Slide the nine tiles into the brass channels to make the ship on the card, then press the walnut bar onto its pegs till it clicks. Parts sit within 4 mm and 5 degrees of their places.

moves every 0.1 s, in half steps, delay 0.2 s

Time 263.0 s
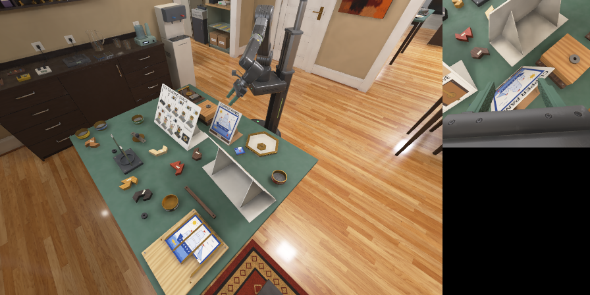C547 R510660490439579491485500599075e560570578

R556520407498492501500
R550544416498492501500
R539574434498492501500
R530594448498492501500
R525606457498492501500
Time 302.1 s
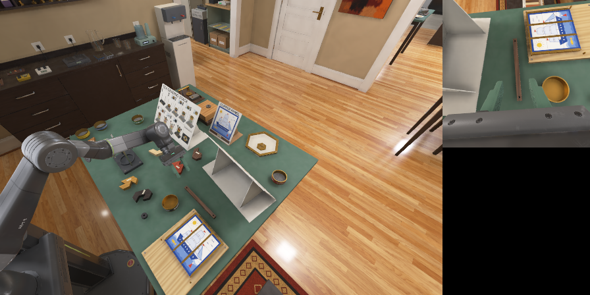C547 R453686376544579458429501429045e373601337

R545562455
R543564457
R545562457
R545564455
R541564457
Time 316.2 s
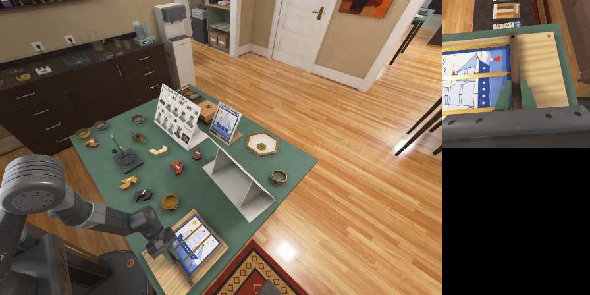C547 R450719292542580457429500430028e395587303

hold
hold
R498492498
R496460498498502500500
R488426504498502500540
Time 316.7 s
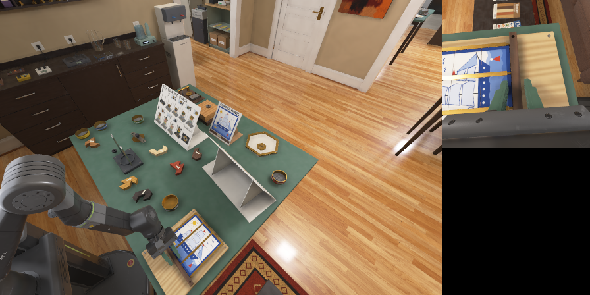C547 R451718292542580457429500430028e395587303

R472406524498500498540
R455402541500500500540
R445402553500500500540
R443404555500500502540
R451420545500500502529
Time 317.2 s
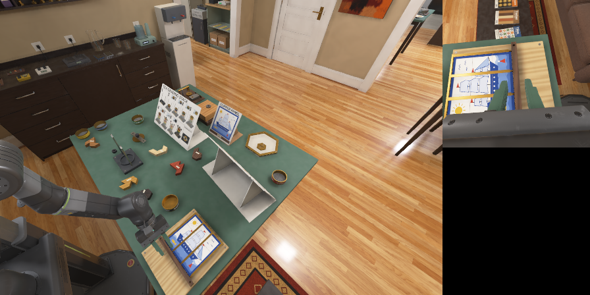C547 R442694301542580457429500430052e376570302

R466442532
R482468516
hold
hold
hold
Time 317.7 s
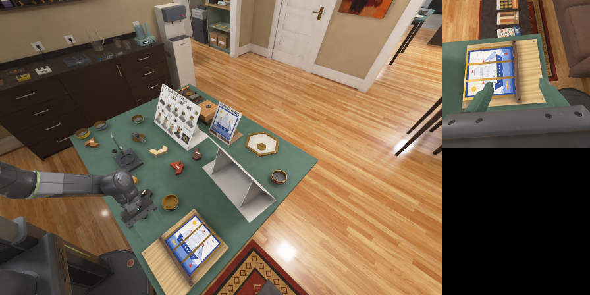C547 R434681308542580457429499430081e364563301

hold
hold
hold
hold
hold
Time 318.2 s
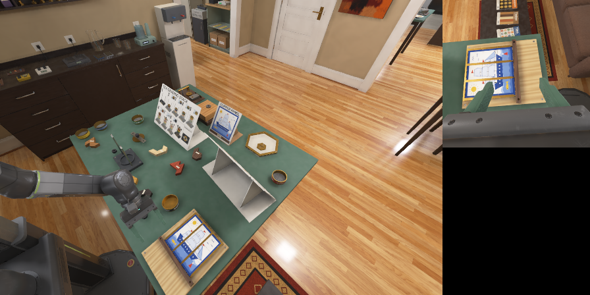C547 R435681308542580457429499430081e364563301

hold
hold
hold
hold
hold
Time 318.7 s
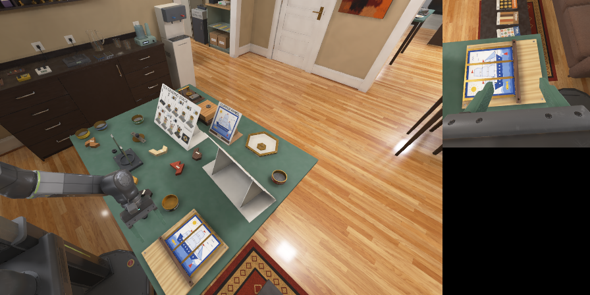C547 R435681308542580457429499430081e364563301

done
